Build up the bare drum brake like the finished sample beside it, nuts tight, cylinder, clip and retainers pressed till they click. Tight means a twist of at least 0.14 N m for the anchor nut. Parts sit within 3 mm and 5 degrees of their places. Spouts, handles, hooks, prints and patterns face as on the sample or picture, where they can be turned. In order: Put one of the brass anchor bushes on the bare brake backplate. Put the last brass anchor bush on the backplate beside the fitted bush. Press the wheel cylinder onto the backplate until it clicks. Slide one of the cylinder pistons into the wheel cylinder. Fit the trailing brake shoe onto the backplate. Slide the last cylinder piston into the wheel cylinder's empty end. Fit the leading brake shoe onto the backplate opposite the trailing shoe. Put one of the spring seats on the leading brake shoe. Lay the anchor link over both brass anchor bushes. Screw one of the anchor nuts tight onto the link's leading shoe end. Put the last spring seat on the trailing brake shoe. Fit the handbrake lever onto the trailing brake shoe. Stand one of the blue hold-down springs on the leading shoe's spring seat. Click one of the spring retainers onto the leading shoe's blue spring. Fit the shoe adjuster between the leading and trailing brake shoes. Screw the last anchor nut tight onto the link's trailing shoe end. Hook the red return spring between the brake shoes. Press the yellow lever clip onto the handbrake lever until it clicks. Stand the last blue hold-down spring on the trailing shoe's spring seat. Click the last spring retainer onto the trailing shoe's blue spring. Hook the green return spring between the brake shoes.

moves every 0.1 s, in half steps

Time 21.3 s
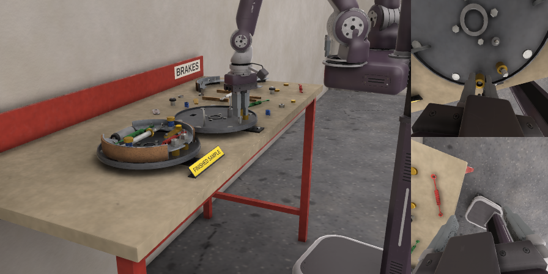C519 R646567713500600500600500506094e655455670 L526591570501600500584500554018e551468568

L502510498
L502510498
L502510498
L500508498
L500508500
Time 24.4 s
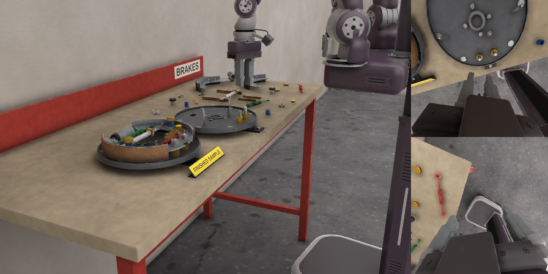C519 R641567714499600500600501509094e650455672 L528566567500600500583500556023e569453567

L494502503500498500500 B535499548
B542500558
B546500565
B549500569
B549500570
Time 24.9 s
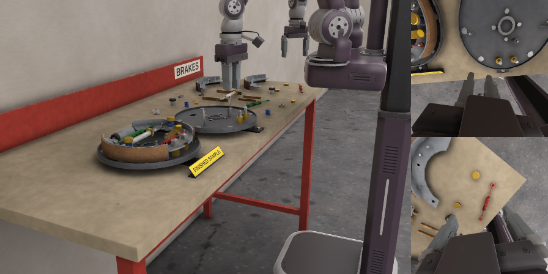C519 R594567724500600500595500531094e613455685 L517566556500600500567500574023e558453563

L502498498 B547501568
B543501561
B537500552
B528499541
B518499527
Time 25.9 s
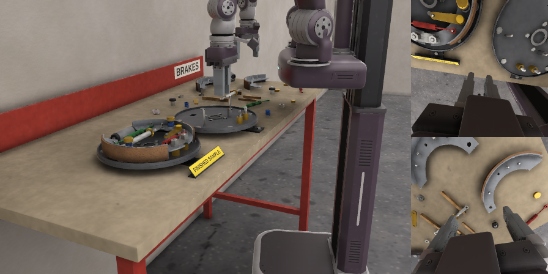C519 R545567721500600500585500553094e572455688 L510566539500600500548500588023e548453557

hold
hold
hold
R498494516500504500460
R493492535500508500460
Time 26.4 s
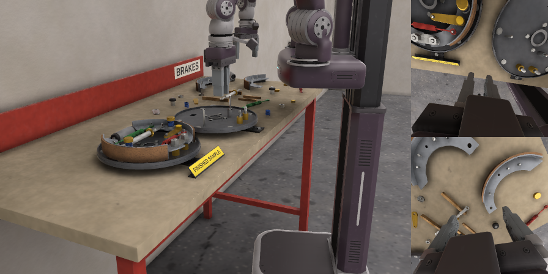C519 R544567722500600500586500552076e572455689 L510566539500600500548500588023e547453557

R484510565500512500472
R475532590500518500500
R472544604500522500500
R472546608502522500500
R472542608504522502500
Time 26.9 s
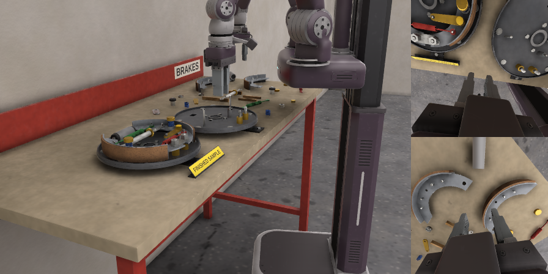C519 R538574743501600499592500538049e564467707 L510566540500600500548500588023e548453557

R472538606504522502500
R474534604502522500500
R477532596502520500500
R481530569504514502500
R490526539504508502500
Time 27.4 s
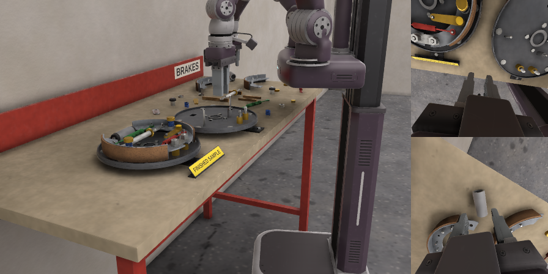C519 R531586772500600499598500519048e558487724 L510566540500600500548500588023e548453557

R496512518
hold
R500498498
hold
R502500498
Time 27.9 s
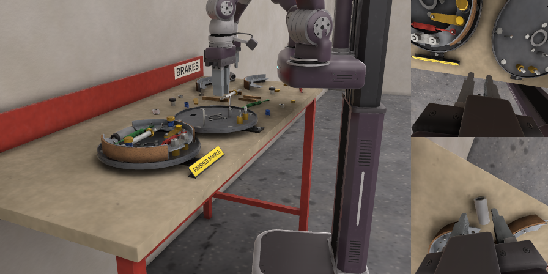C519 R530588775500600500598500517048e558489725 L510566540500600500548500588023e548453557

R507510495
R509522491500502500500
R509530491
R507534495
R504532498
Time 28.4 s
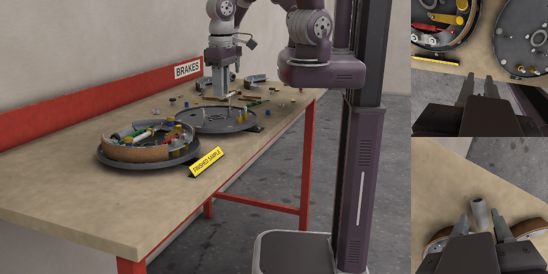C519 R532594773500600500599500517048e558492726 L510566540500600500548500588023e548453557

R504528498
R502522498
R502512498
R502506498
hold
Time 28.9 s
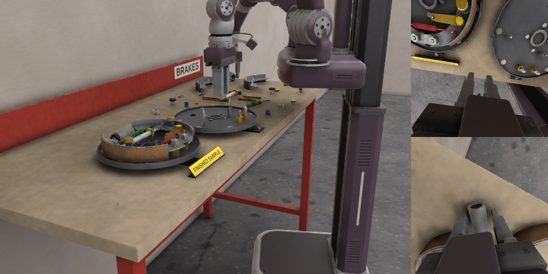C519 R532600773500600500599500517048e557496727 L510566540500600500548500588023e548453557

hold
R500496498500500500460
R500496498500500500460
R502498498500500500460
R502498498500500500490
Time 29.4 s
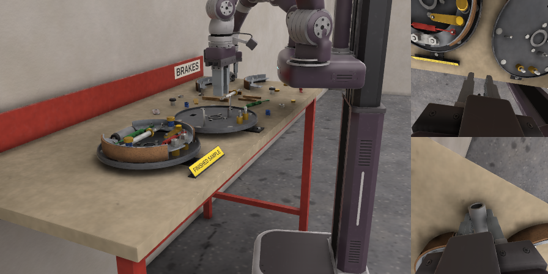C519 R532600773500600500599500517030e557496727 L510566540500600500548500588023e548453557

R502498498500500500490
R502498498500500500490
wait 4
R500476496
R497456486
R490452453500504500500
R482460416500510500500
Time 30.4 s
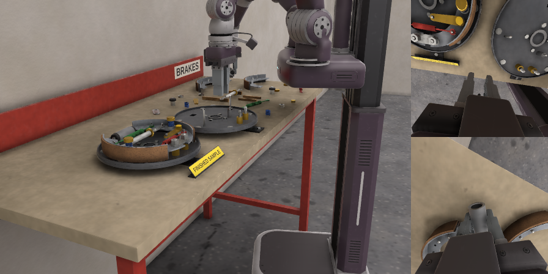C519 R530593766500600500599500514030e557489724 L510566540500600499548500588023e548453557

R476474395500512500500
R473486385498512500500
R473492383498512500500
R473494383498512500500
R473496383498512502500
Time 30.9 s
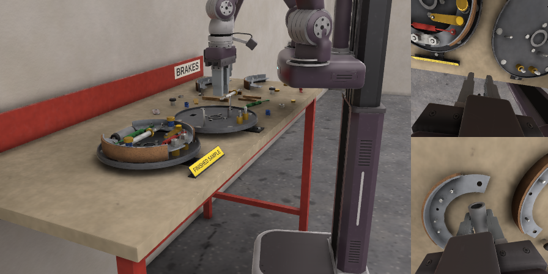C519 R522591735500600500600499503030e551477707 L510566540500600500548500588023e548453557

R473494381498512502500
R473494381498512500500
R473494381498512500500
R473494381498512500500
R473494383498512502500
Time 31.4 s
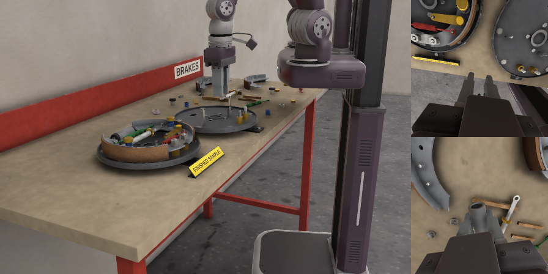C519 R514590703501600501600499492030e545472689 L510566540500600500548500588023e548453557

R471494383498512502500
R473494381498514500500
R471494381498514500500
R471494383498512502500
R473492383498512502500
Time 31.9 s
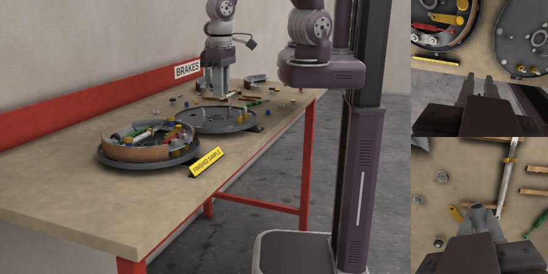C519 R505589671500600501598500479030e540471670 L510566539500600500548500588023e548453557

R473492381498512502500
R473494381498512500500
R471494383498512500500
R471494383498512502500
R473494383498512502500
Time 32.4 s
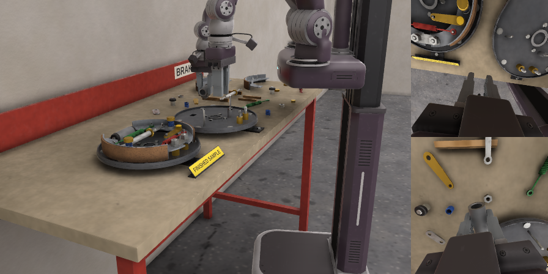C519 R497589639500600501595500468030e538474651 L510567539500600500548500588023e548453557

R473492383498512502500
R471492381496512502500
R473492381496512500500
R473494385498512500500
R476498397498512502500
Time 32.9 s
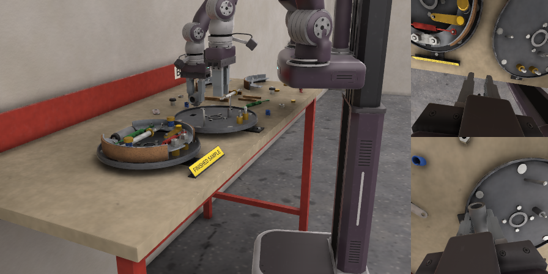C519 R489588607501600501591500458030e535483633 L510567539500600500548500588023e548453557

R480504414498510502500
R487514443498506502500
R495520471
R499512490
R500502498
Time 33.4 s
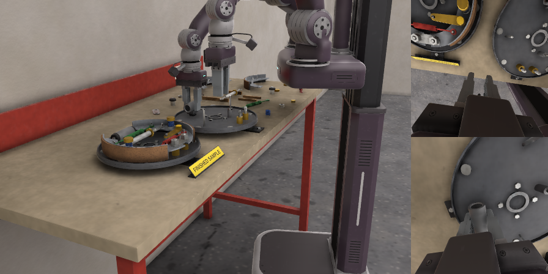C519 R486592597500600500589500454030e533492626 L510567539500600500548500588023e548453557

hold
hold
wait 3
R504494504
hold
hold
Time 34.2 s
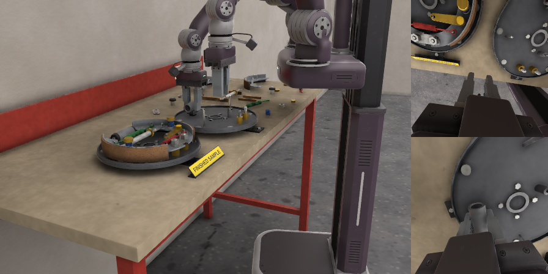C519 R486592597500600500589500454030e533492626 L510567539500600500548500588023e548453557

R502496502
hold
R502496504
R501494508500498500500
R503494512500496500500
R503494510
hold
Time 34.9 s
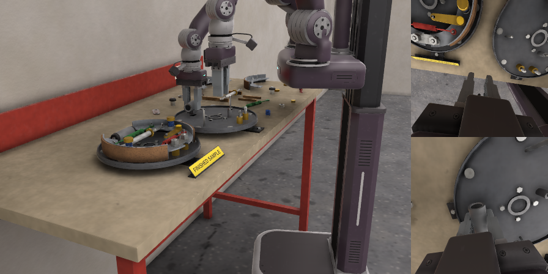C519 R486592599500600500590500456030e533491627 L510567539500600500548500588023e548453557

R504498502
R504502502
R502506502
R502508502
R502506500
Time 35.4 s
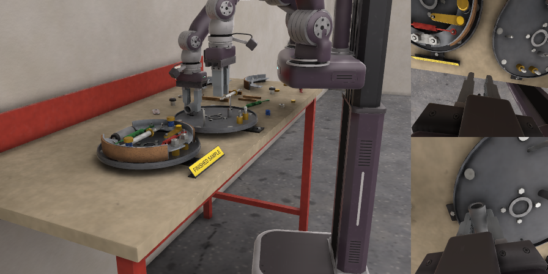C519 R486594599500600500590500456030e533492627 L510567539500600500548500588023e548453557

R502506500
R502508500
R502514500
R502516500
R502520500
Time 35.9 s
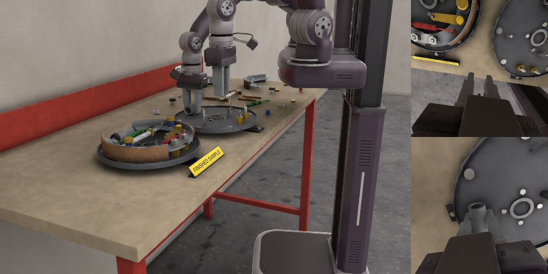C519 R486595599499600501590501456030e532493626 L510566539500600500548500588023e547453557

R502524500
hold
hold
hold
R500508502498500500500
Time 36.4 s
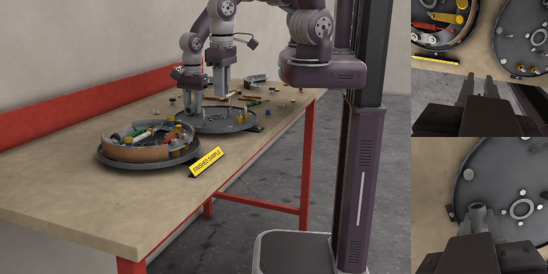C519 R486595599499600501590501456030e532494626 L510566539500600500548500588023e547453557

R502500502500500500500
R502496502
R502498502500500500510
R500498502500500500504
hold
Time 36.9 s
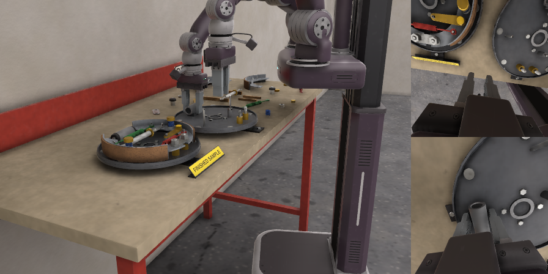C519 R486595599499600501590501456038e533493626 L510566539500600500548500588023e548453557

hold
R504496502
R504476502
R504454502
R501434506
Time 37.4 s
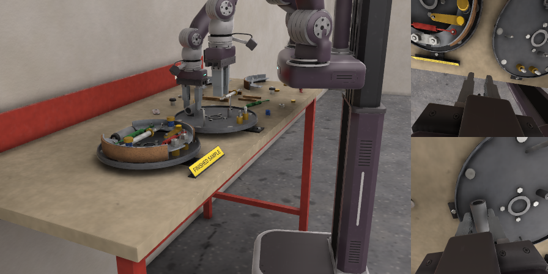C519 R486590599499600501590501456034e534489627 L510566539500600500548500588023e548453557

R496428518502496502500
R481452552515478509500
R466482587529460517510
R458498604535452517500
R457502610539452514500
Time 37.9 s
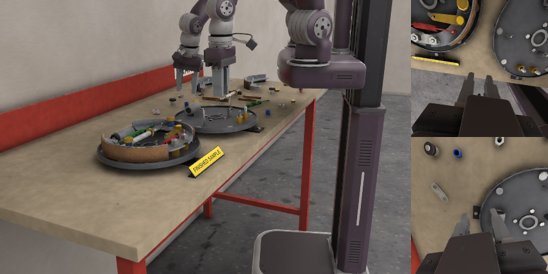C519 R481580613489599513596514476044e536482633 L510566539500600500548500588023e548453557

R459502613543452508500
R459500611546452504500
R459500611546454502500
R459498609548456501500
R462498603548460499500
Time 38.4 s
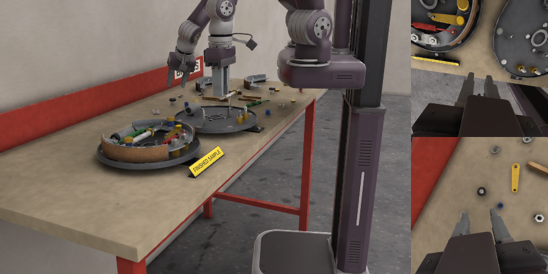C519 R468580646471585545593515532044e532484639 L510566539500600500548500588023e548453557

R465498593544466498500
R473498572534474497500
R483498549524482498500
R491498527514490499500
hold
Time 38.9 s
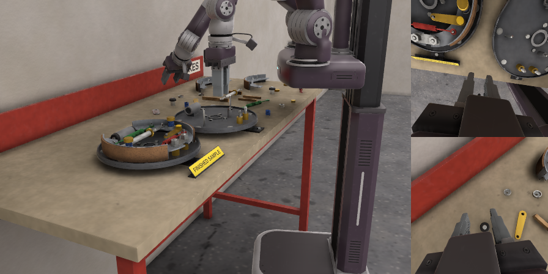C519 R461580662462571559584500554044e529488642 L510566539500600500548500588023e548453557

hold
hold
hold
R506516501500500502500
R508534497
R509546495
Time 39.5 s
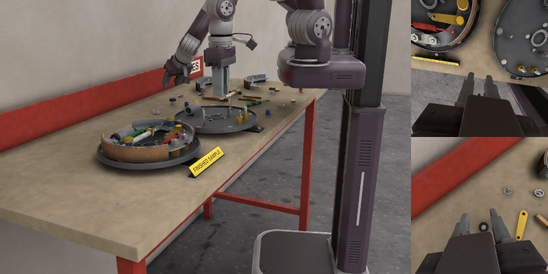C519 R462584662461571559584500554044e529491642 L510566539500600500548500588023e548453557

R511552495
R508546497
R506536499
R504524500
R502514502
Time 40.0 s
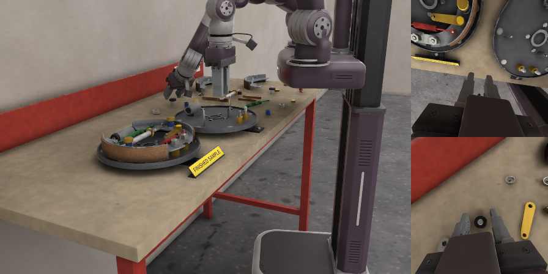C519 R463595661461571559584500554044e526499640 L510566539500600500548500588023e548453557

R502508502
hold
hold
R502496500500500500460
R502498500500500500460
